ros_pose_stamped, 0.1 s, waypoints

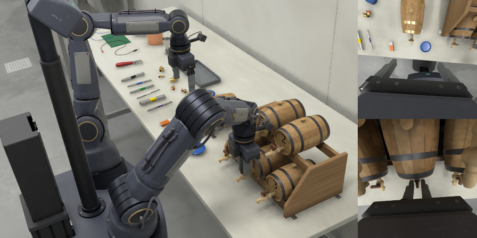R 450 -151 932, 0 1 -100, -1 -100 -1, 18. L 412 170 1118, 0 0 -100, 0 -100 0, 110. Camera -144 -1084 1887, 32 77 -56, 89 -44 -9
right_pose: {position: {x: 0.4498, y: -0.1514, z: 0.9317}, orientation: {x: -1.000, y: 0.004, z: 0.000, w: 0.003}}
right_gripper: {position: 0.0180}
left_pose: {position: {x: 0.4124, y: 0.1701, z: 1.1178}, orientation: {x: -1.000, y: 0.001, z: 0.001, w: 0.000}}
left_gripper: {position: 0.1100}

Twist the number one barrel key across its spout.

right_pose: {position: {x: 0.4497, y: -0.1508, z: 0.9328}, orientation: {x: -1.000, y: -0.006, z: -0.001, w: 0.002}}
right_gripper: {position: 0.0000}
left_pose: {position: {x: 0.4123, y: 0.1704, z: 1.1176}, orientation: {x: -1.000, y: 0.000, z: 0.000, w: 0.000}}
